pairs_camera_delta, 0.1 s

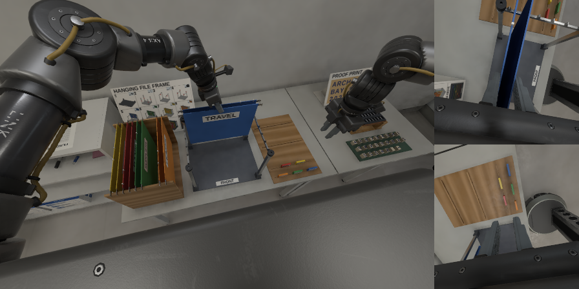R 412 -47 627, 0 51 86, 20 84 -50, 24. L 11 -152 679, 33 43 84, 19 84 -50, 24. Base. Head -12 59. Camera 858, 0 -51 -86

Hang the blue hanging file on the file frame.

R: position x=-1 y=+0 z=+0 | L: position x=-1 y=+27 z=+45 rotation rx=+0.1 ry=-0.1 rz=-0.1 grip=-23 | base forward=+0 left=+0 turn_left=+0.0
